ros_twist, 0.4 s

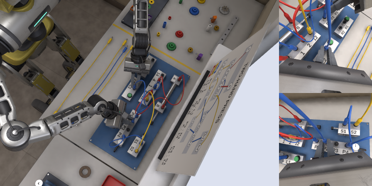R 567 -97 74, 61 22 -76, 33 -94 -1, 11. L 496 57 68, 26 -58 -77, -91 -41 -1, 11. Base. Camera 649 -335 1163, -10 32 -94, 86 50 8

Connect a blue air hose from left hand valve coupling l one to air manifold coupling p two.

right_twist: {linear: {x: -0.003, y: -0.004, z: -0.047}, angular: {x: -0.04, y: 0.08, z: -0.01}}
right_gripper: {position: 0.000}
left_twist: {linear: {x: 0.001, y: -0.001, z: 0.011}, angular: {x: -0.02, y: -0.01, z: 0.00}}
left_gripper: {position: 0.000}
cmd_vel: {linear: {x: 0.000, y: 0.000}, angular: {z: 0.000}}
